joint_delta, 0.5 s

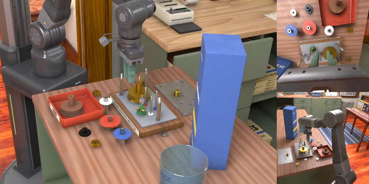R joints 3 33 73 1 75 -66, 582 -87 149, 0 1 -100, -89 45 0, 25. Torso joints 522. Base. Camera 1363 -1047 850, -52 68 -52, 78 63 3

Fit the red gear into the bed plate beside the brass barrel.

R592554460495485410500
